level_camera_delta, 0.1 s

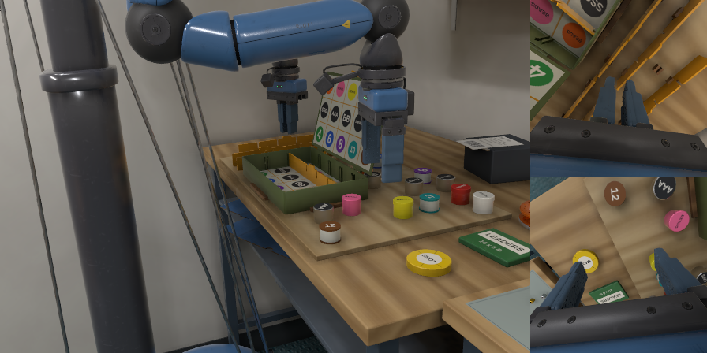R 169 239 767, 0 100 0, -9 0 100, 94. L 43 281 1262, 0 100 -1, -73 1 68, 14. Base. Camera 376, -2 31 95, 100 6 0

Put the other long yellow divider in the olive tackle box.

R500500500 L497500532501519500500 B500500500
